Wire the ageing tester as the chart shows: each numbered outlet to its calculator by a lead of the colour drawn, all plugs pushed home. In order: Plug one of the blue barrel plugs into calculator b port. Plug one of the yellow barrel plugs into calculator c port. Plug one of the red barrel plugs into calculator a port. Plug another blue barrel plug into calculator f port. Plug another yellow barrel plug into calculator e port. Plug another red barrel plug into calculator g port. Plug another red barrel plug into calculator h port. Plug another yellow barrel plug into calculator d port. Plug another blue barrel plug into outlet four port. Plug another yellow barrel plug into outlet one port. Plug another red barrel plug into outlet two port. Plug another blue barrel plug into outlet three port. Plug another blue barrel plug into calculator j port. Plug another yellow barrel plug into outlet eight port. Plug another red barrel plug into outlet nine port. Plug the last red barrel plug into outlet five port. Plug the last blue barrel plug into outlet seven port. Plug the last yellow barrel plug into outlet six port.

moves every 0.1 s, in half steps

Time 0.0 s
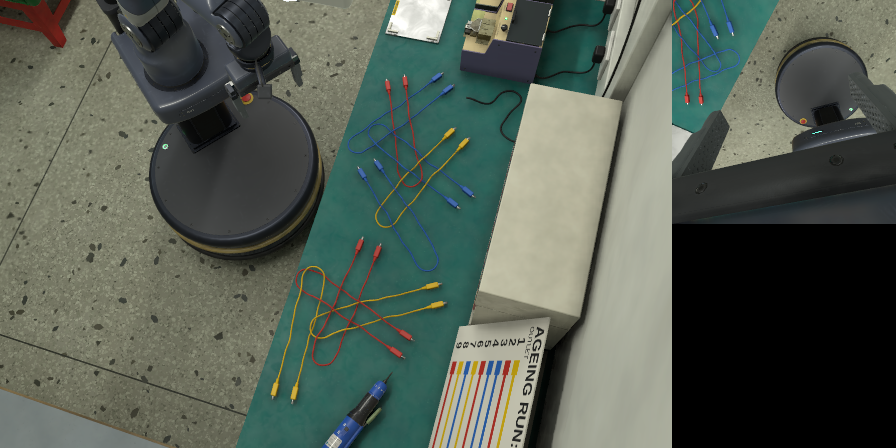C568 R435778422501600500414500449110e374710480

R497500500
B501499503
B504498512
B509496524
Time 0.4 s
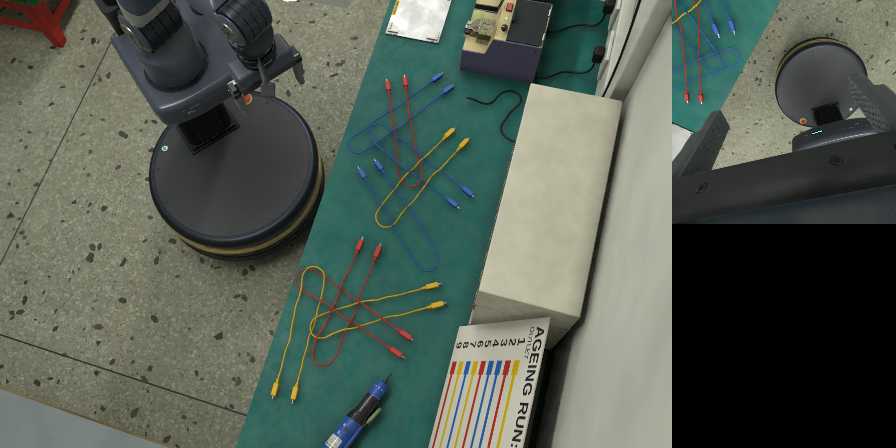C568 R437778423501600500415500447110e374710480

B514494536
B517492547
B520491556
B523490564
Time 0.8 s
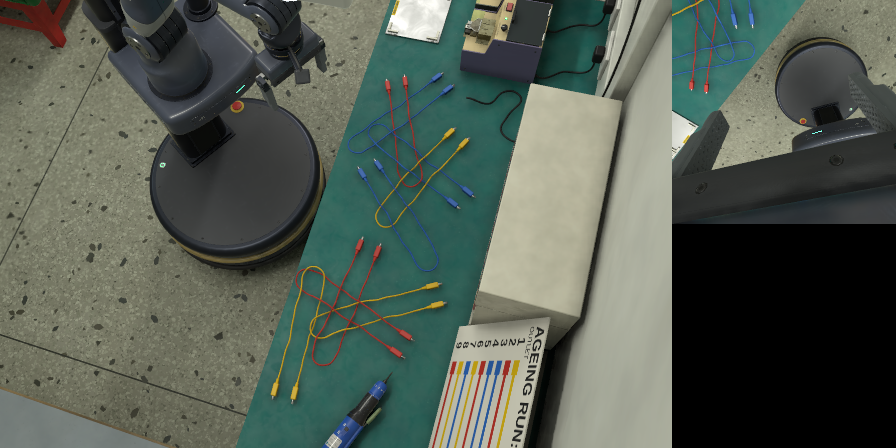C568 R450778428501600500424500435110e379710475

R500498500 B526489570
B527489573
B528489575
B528489576
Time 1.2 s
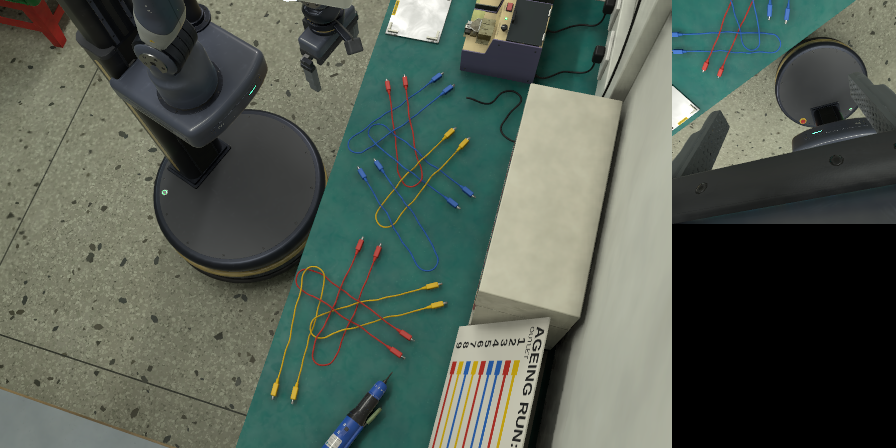C568 R468778439501600500441500419110e388710469

B528489574
B526489570
B523490565
B520491556
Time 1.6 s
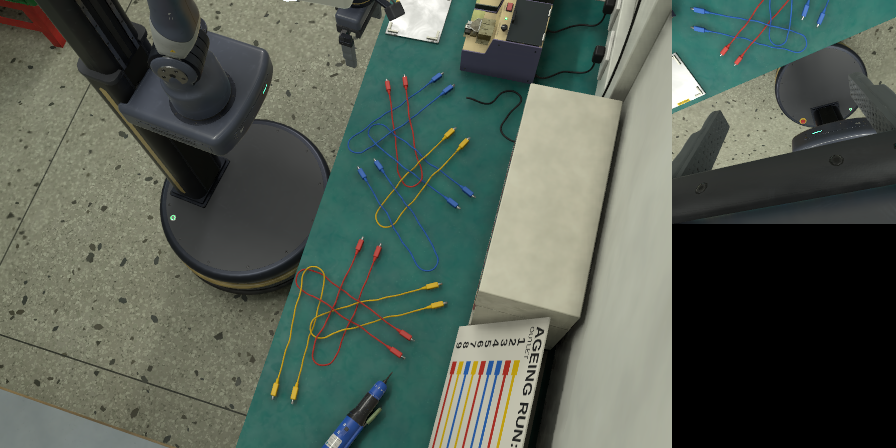C568 R481778453500600500459500409110e397710466

B517492547
R499500499 B513494536
B509496525
B505498513
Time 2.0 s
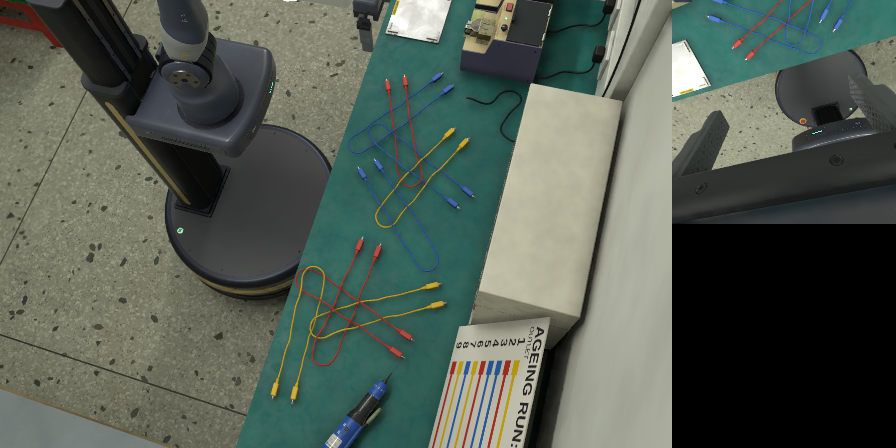C568 R487778460500600500468500405110e402710465

hold
hold
hold
hold
R499500499
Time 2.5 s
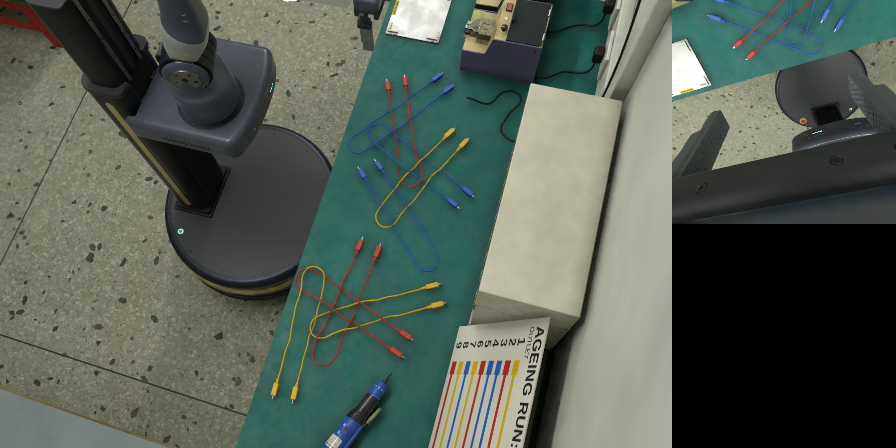C568 R487778460501600500468500405110e403710465

R499510499e500510500
R499524499e500526500
R499538499e500538500
R499548499e500542500
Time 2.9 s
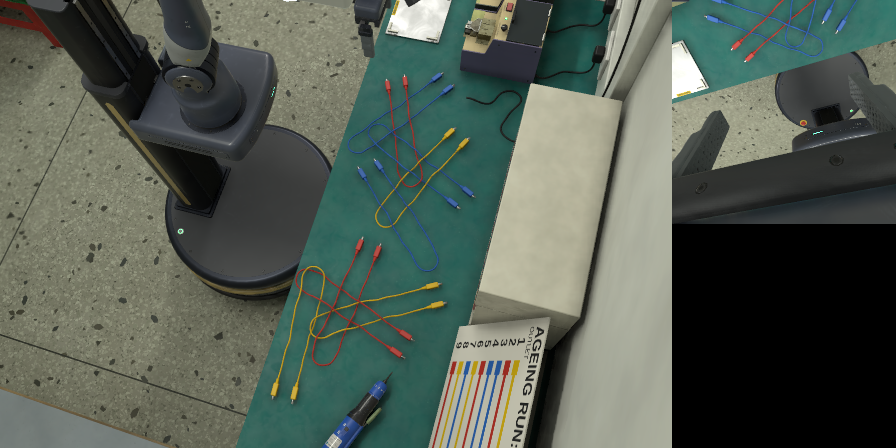C568 R487785460501600500468500405110e403715465

R499550499e500542500
R499544499e500540500
R497538500e500540500
R497538500e500540500
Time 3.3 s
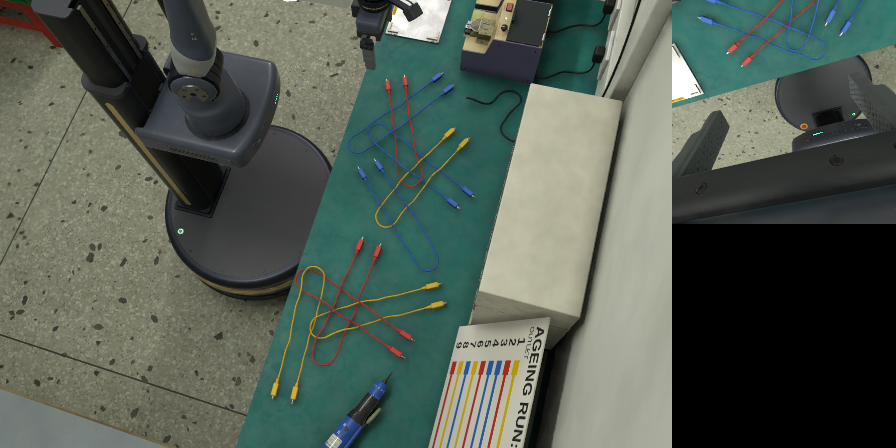C568 R487794460501600500468500405110e403724465

R499538499e500542500
R499534499e500542500
R499522499e500536500
R500508500
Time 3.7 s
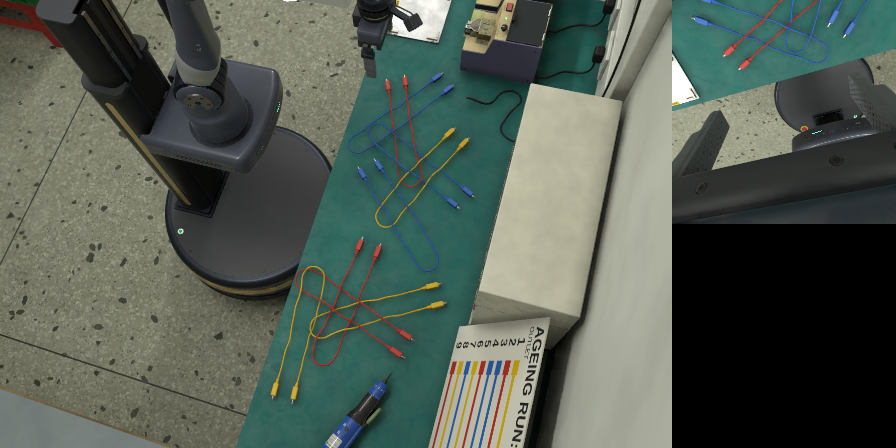C568 R487801460500600500468500405110e403733465

hold
hold
hold
hold
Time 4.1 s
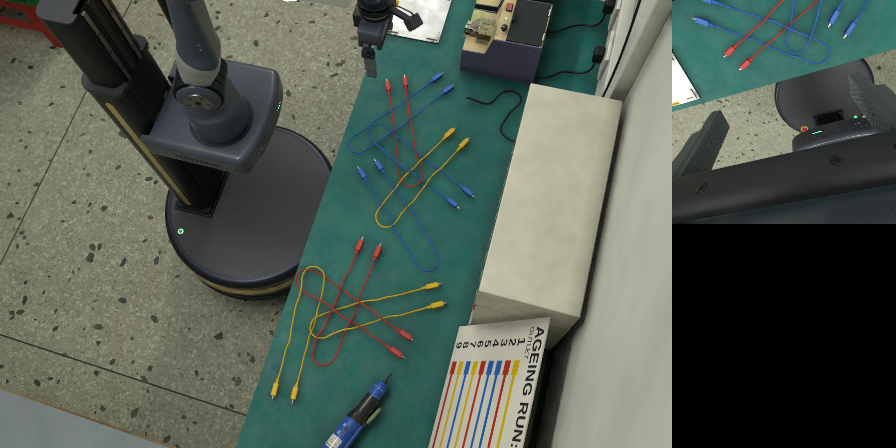C568 R487801460501600500468500405110e403733465

R513522484496506493460
R528544466490514487460
R539560454489518483460
R546568450486520480460
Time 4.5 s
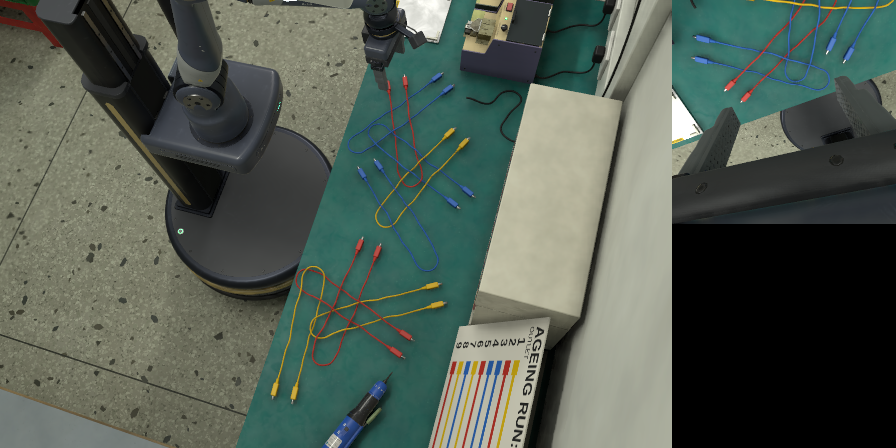C568 R493809454508600494460498408088e405734464

R548570446484520479460
R549570445484520479460
R548570446484520482460
R548570446484520482463
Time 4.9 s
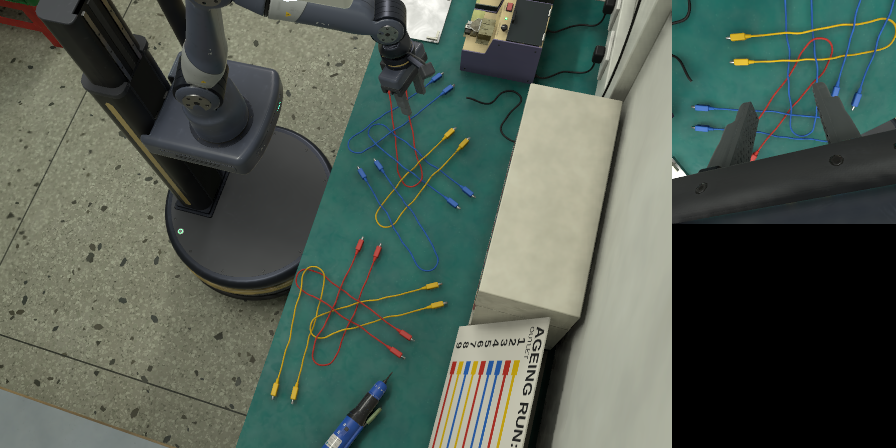C568 R505827441521595479444494417047e414737462

R548570446486518480500
R546568445487516482500
R546568445487516482500
R546568445487514482500
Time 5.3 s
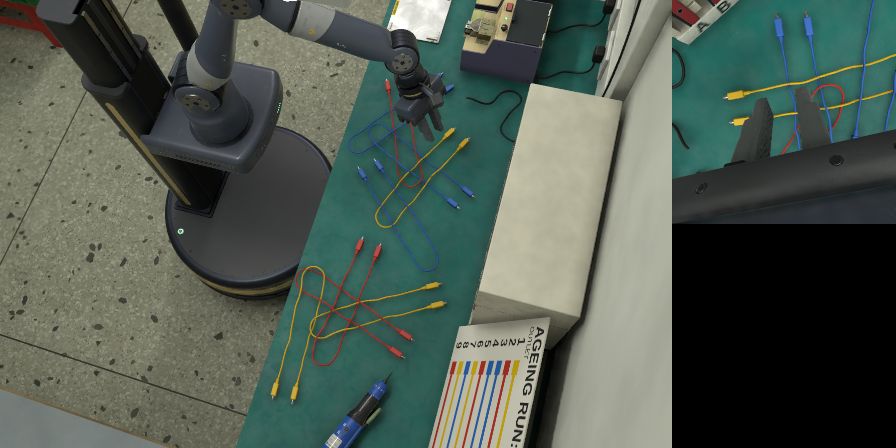C568 R515842429530590467433495426024e427742459

R546568445487512482500
R546566445489512483500
R545566446490510482500
R543564447491508483500
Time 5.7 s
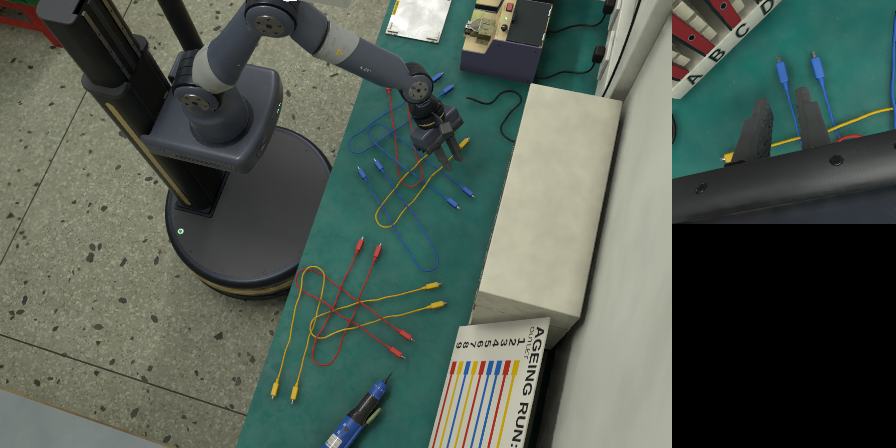C568 R526858417537583457427498432024e440752455

R534556457493506487500
R524544470496504490500
R511524486496502493500
R501506496
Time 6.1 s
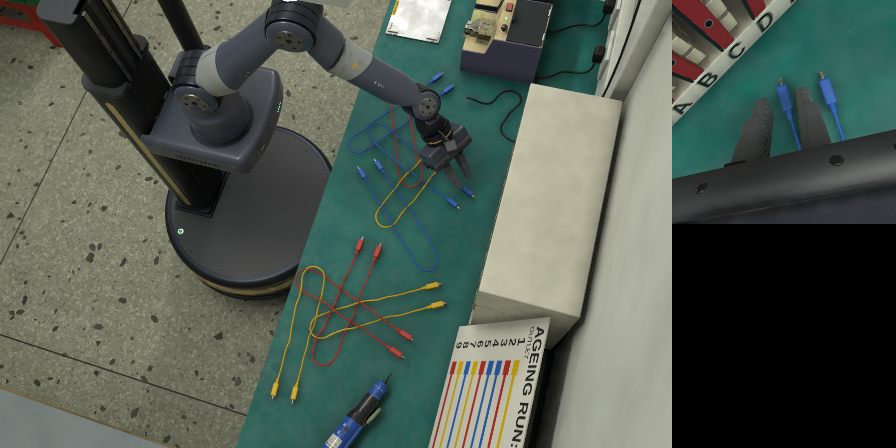C568 R530866412541579454425500434024e448759452

hold
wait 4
R497496497
hold
hold
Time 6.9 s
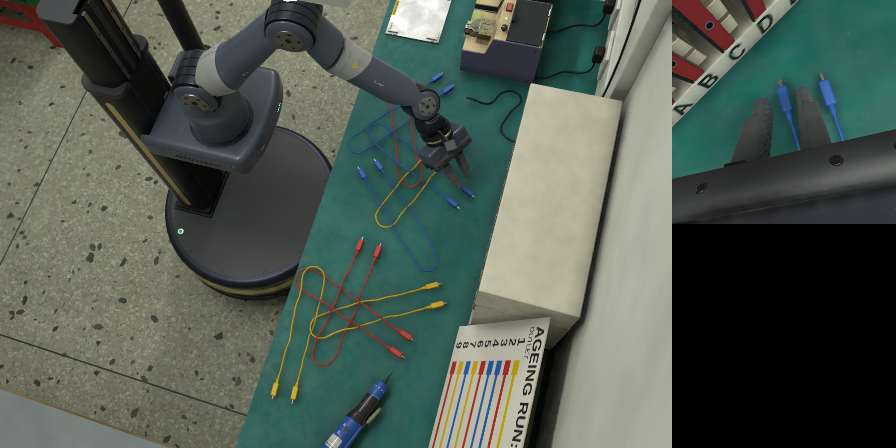C568 R530865411541579453425500434024e448759452

hold
R507514496500498500495
R515530490501494501500
R513538490
R507536493501498499500
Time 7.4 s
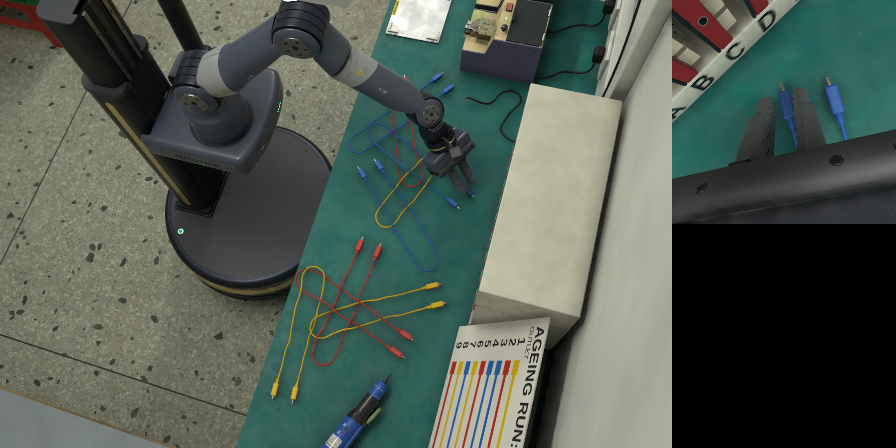C568 R532870410541579455427499432019e451764450

R503528500
R500520500
hold
R497502500
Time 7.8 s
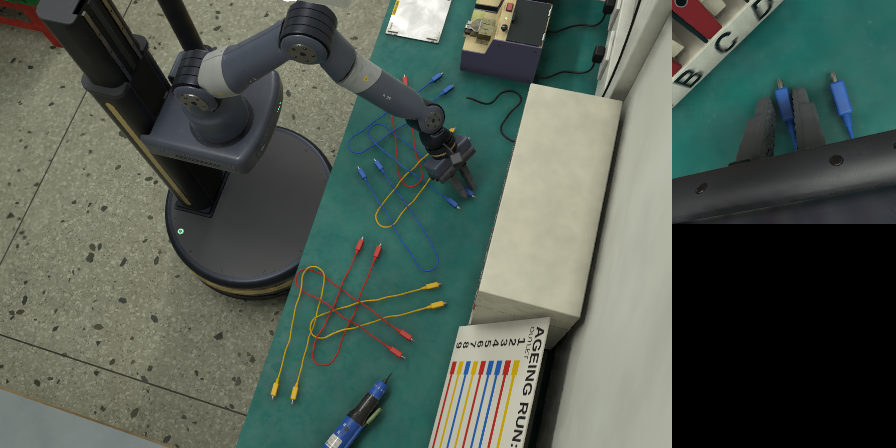C568 R533876410542579455427500432019e454767449

hold
R497498500500500500481
hold
hold
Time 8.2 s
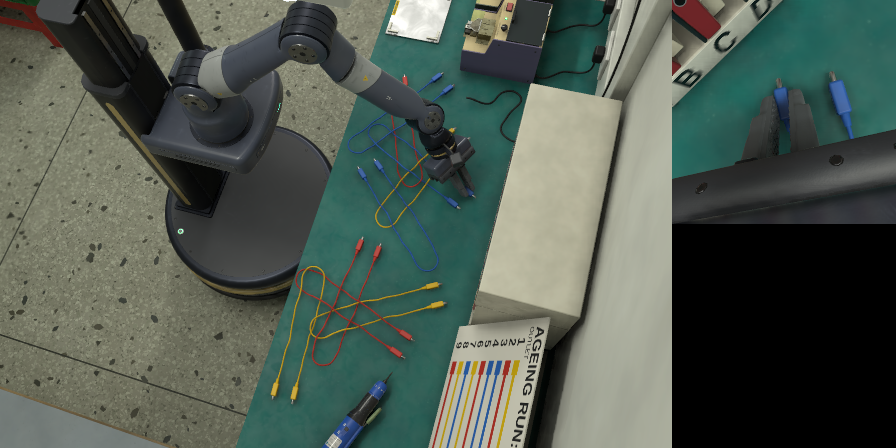C568 R533876410542579455427500432011e454767449

hold
hold
hold
hold
R500474500500496500500
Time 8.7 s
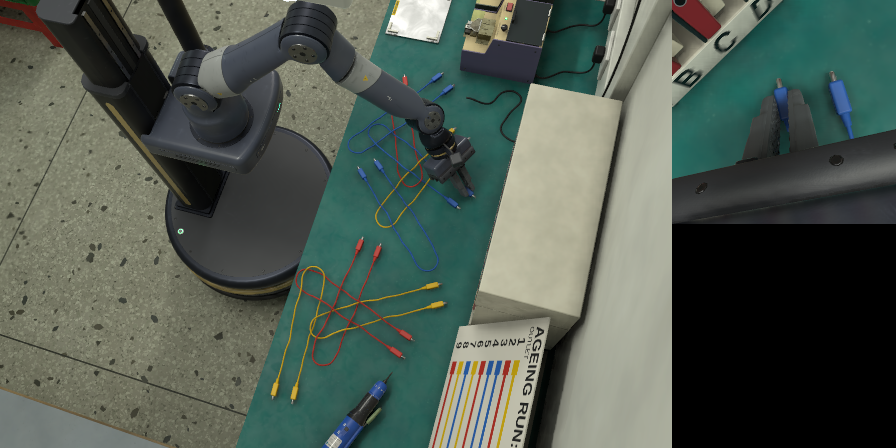C568 R533876410542579456427500431011e454767449

R501452501500490500500
R504450507501484501500
R513462515503474503500
R526466525501462501500
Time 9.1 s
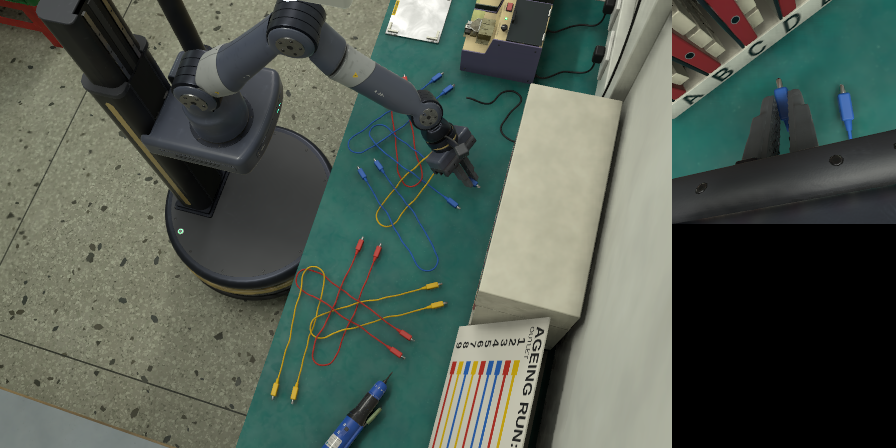C568 R536866412548580464440500420011e449761449

R533464532501454499500
R531466531501458499500
R530474524499464499500
R531488511497476497500
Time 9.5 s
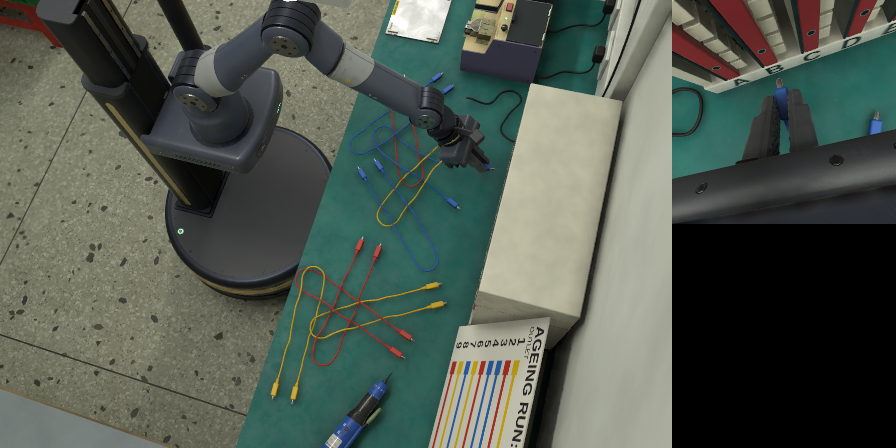C568 R543860418557579478465500406011e447759448

R531498500500488497500
R518500498
hold
hold
hold
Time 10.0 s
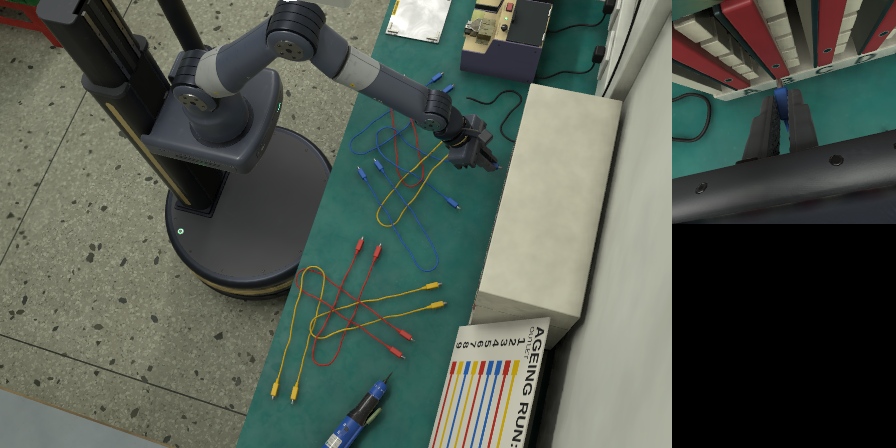C568 R547860418558579481468500405011e449761448

R504498496
R510498493
R513500493
R514500494
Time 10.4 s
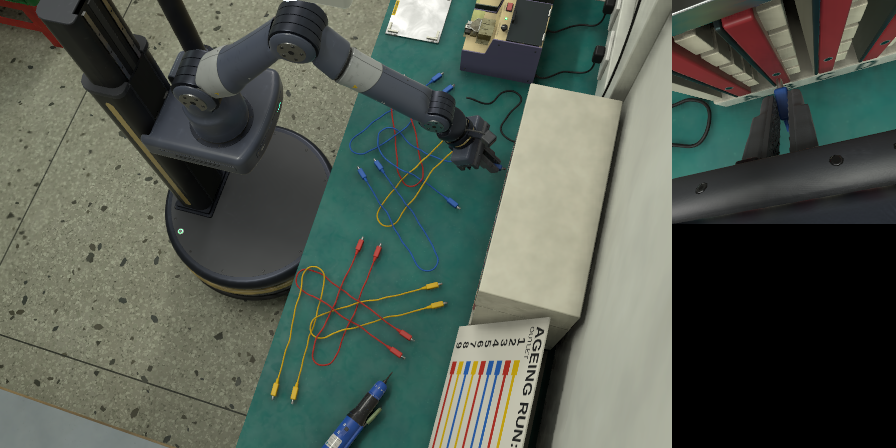C568 R548860417558579481468500405011e450763447

R514498494
R513500493
R516500493
R520500491
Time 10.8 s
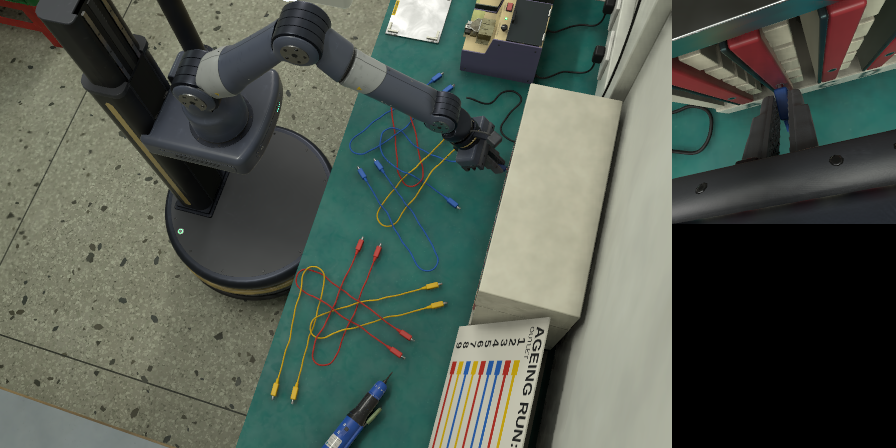C568 R551860417557580481468500405011e451764447

hold
hold
R503500497
R496500499
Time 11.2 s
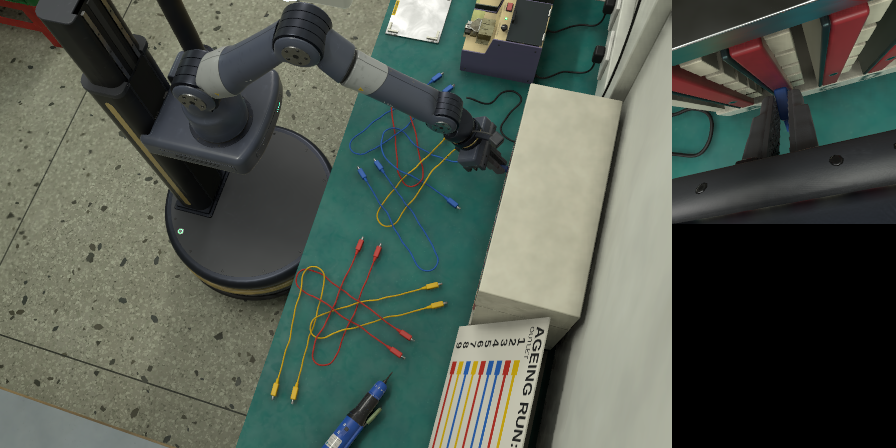C568 R552860416557580481468500405011e452765447

R494500500
hold
hold
R496500499500500500514
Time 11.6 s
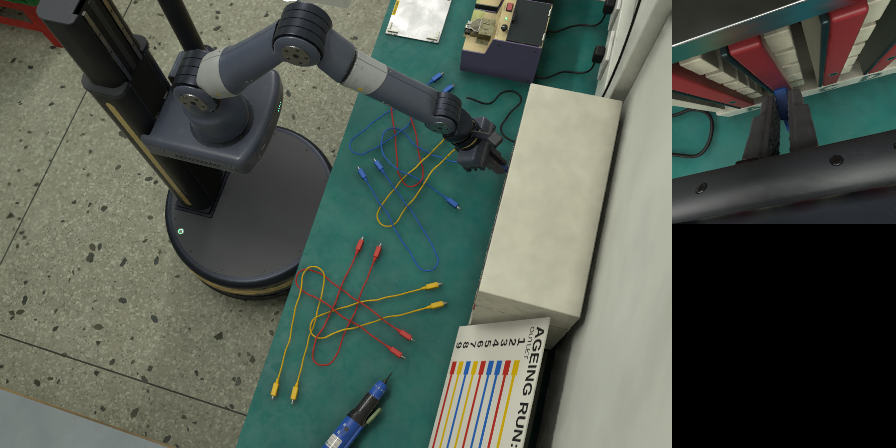C568 R552860416558579481468500405011e451764447

R496500499500500500513
hold
hold
hold
hold
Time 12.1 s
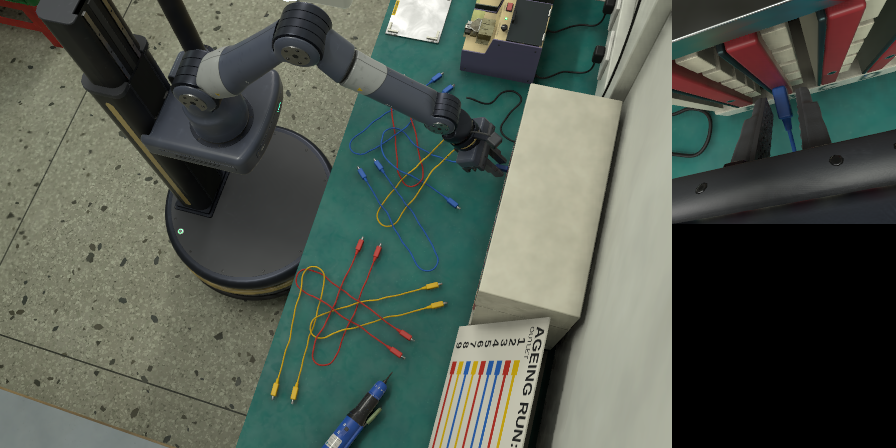C568 R551860416558579481468500405024e451764447

R484478507499496501500
R469462514500492503500
R469466520500486503500
R478482523501478504500
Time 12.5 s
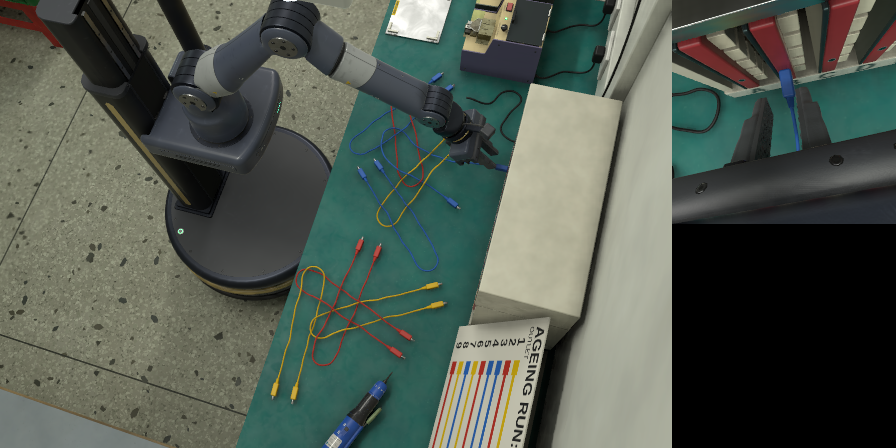C568 R546854420558580485476499403024e447759448

R479492530500468506500
R476494536499462507500
R478498537499460504500
R478504537500458503500
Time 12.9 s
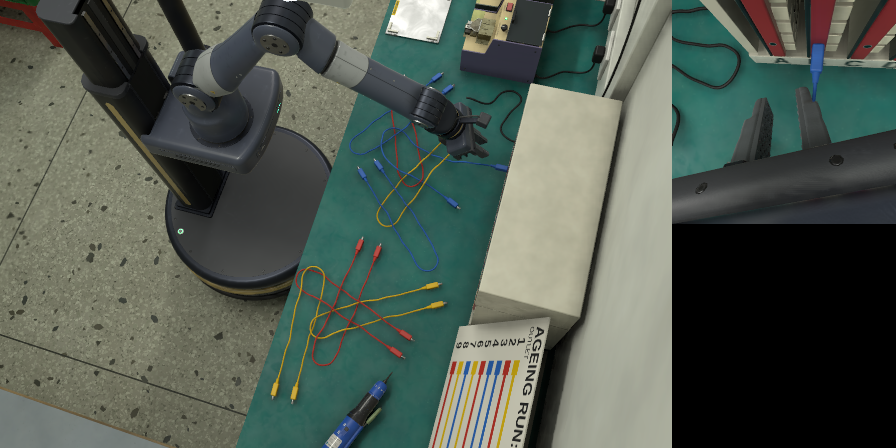C568 R542854427557582501504498400024e443756447

R476510538500452503500
R475512543501448501500
R479512535501454499500
R480512526503460497500
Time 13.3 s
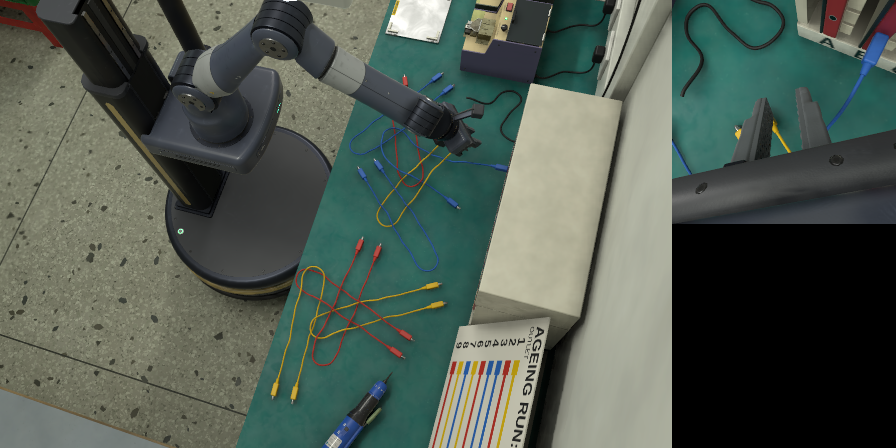C568 R537857435553582521539499408024e443756446

R476522524504456496500
R473530524506454494500
R475534520506460494500
R480530514504470496500
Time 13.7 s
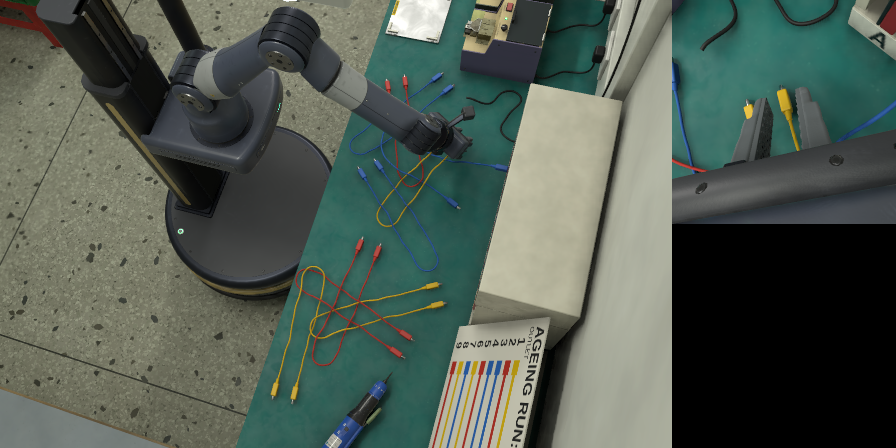C568 R532864440547579539565500424024e446760441

R487518507503484497500
hold
hold
hold
R504514507483500520495
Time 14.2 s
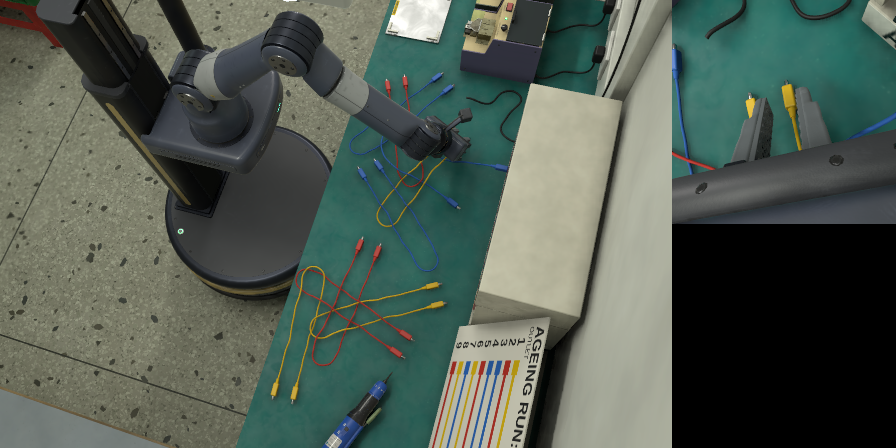C568 R531865441546579542568500427024e447762440

R513528513466500537500
R514532511468502533500
R509530503478502523500
R501526501487502513500
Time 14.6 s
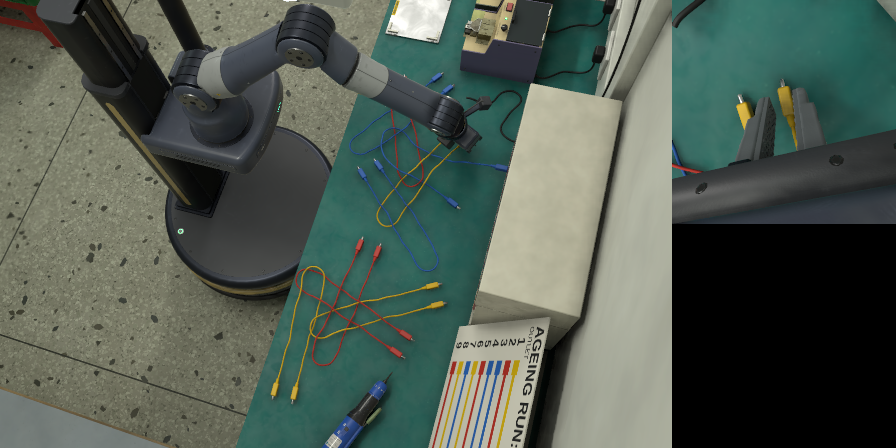C568 R534871443527593525568500426019e453767447

R499520501496500504481
R497510500
hold
hold
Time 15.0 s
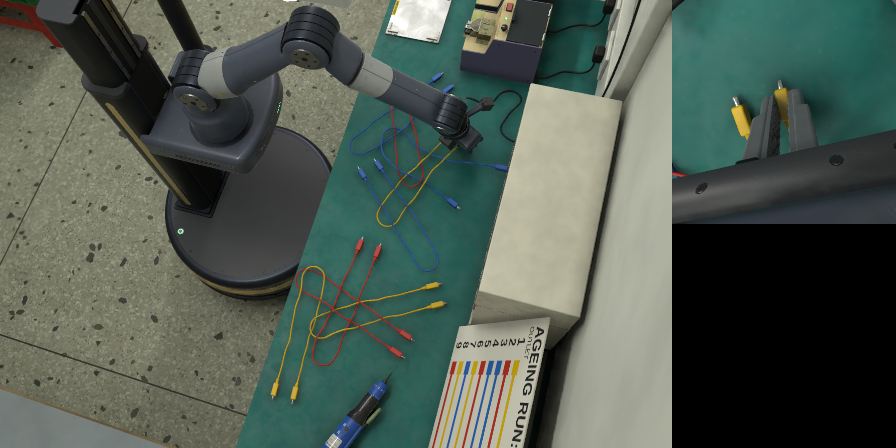C568 R534875443524595522568500426010e455768447

hold
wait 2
R497484497
R497470497500502500500
R506466511501506499500
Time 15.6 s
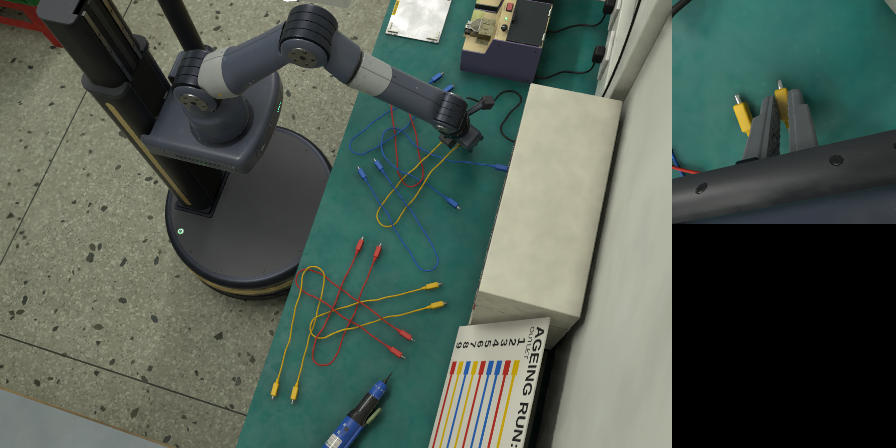C568 R534872443524595522567500426010e454767448

R519476530503512497500
R531486548503522494500
R536488558506528491500
R524482544504524493500
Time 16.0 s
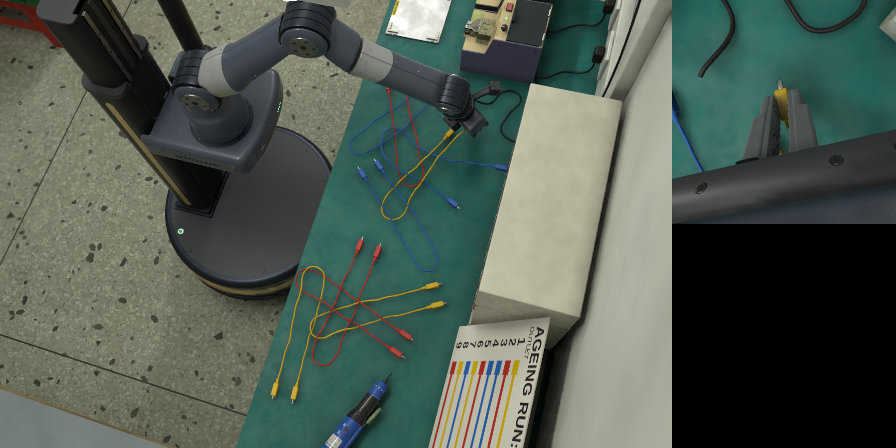C568 R540868452530593520555500417010e454765453

R506472517503518494500
R484458487504522493500
R467452462504528490500
R459450442504534490500
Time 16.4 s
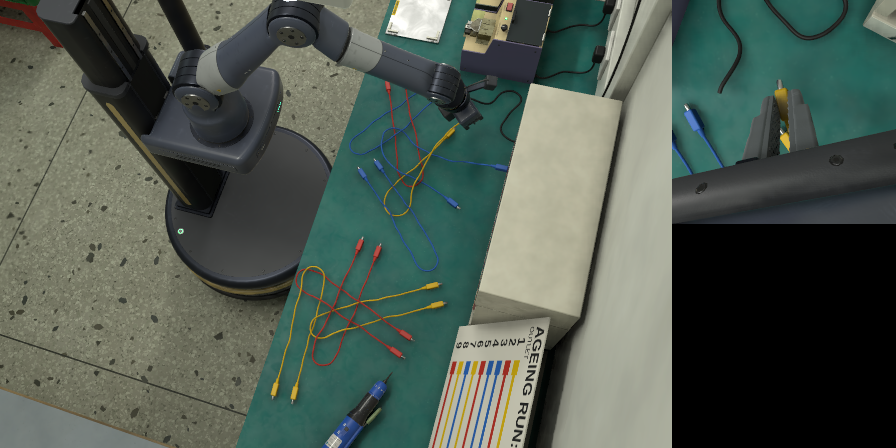C568 R539861452537591517542500409010e447758454

R456454431504536490500
R456464423503538489500
R460476415500538489500
R471492413500536489500
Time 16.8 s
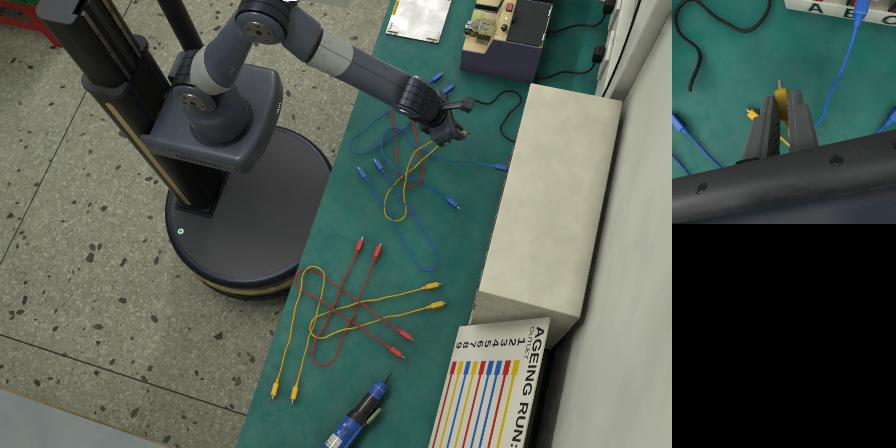C568 R529852434550587506512500401010e436750450

R481506414501532490500
R492514419500522494500
R500518429499510499500
R511514446497512497500
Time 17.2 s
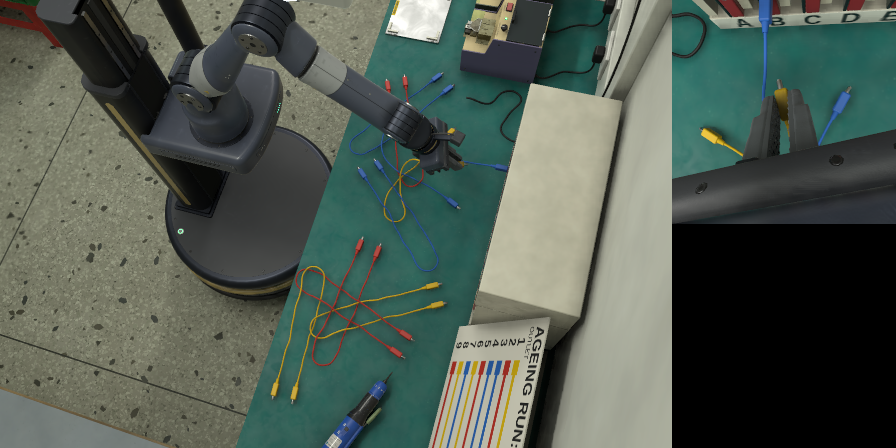C568 R527855416554584498495500400010e436751443

R524504464496518496500
R532500476497524494500
R537500480497526492500
R537508486499524490500
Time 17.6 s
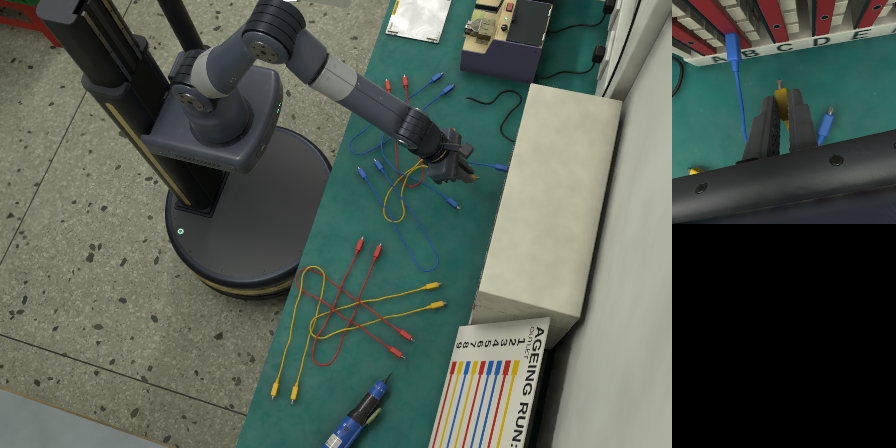C568 R534856410556582487478499402010e440755443

R537514491500520492500
R535516490500512494500
R531512491499506496500
R518506496
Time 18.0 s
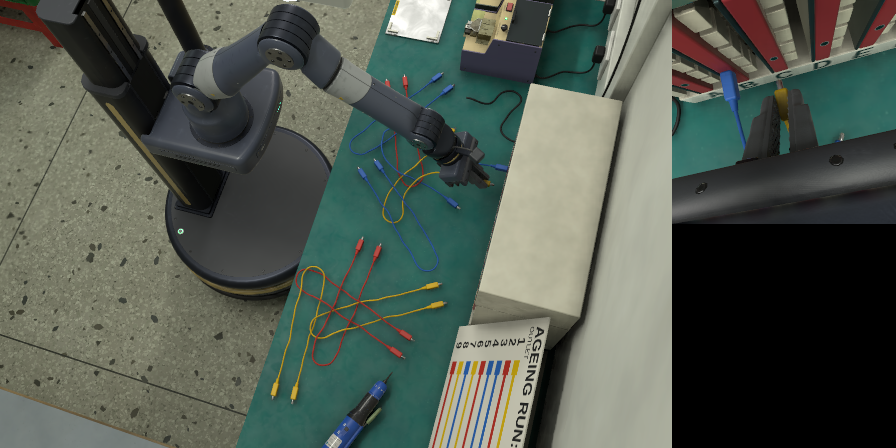C568 R541859408558580481469500405010e446760442

R504500499
hold
hold
R504496496501502501500
